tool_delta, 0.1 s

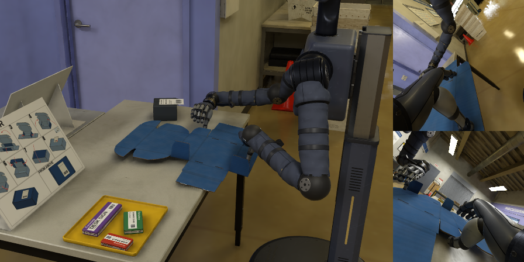R 31 767 1886, -23 64 -73, -19 -77 -61, 61, tips 15 9 124, 21 84 125, 4 85 125, -12 85 121, -28 87 109. L 206 794 1655, -14 93 35, -19 32 -93, 96, tips 15 20 118, 21 -113 121, 4 -114 121, -13 -115 117, -28 -112 97. Base. Camera 1572, 0 39 92, 100 -1 0

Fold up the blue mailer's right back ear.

R500509511500500500501t500500500i500500500m500500500r500500500l500501500 L477491473489505503500t500500500i500497498m500501500r500500500l500500500 B500500500
